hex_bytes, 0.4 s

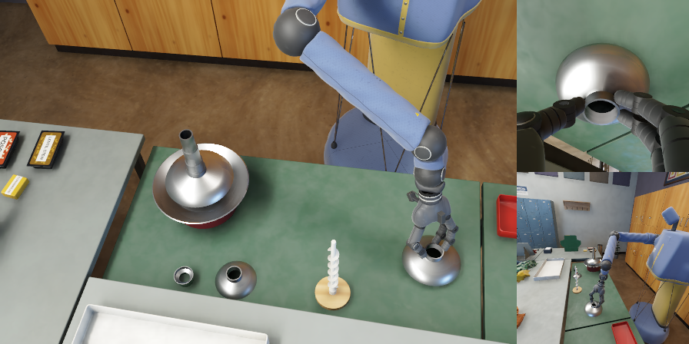R 349 1495 782, 11 94 -31, 87 6 49, 40, tips 0 -35 175, 15 24 175, -15 31 179. Base. Camera 1560, -8 81 58, 100 10 0

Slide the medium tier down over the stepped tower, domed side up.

9B158A4F582E805887D6580080080080080C8028007E67F0800800800
